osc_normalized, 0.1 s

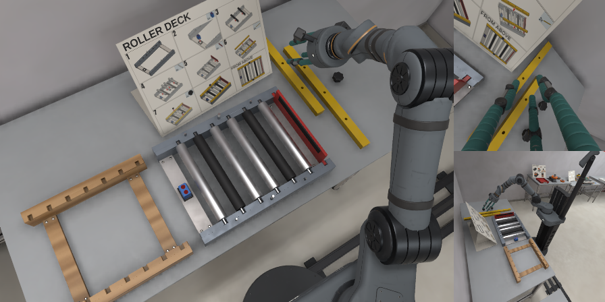R 716 -294 963, 60 -3 -80, 80 0 60, 46. Base. Camera 252 252 1783, 32 -23 -92, -49 -87 5

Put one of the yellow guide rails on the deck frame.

[0.071, 0.003, 0.016, 0.014, -0.038, 0.011, 0.28, 0.000, 0.000, 0.000]
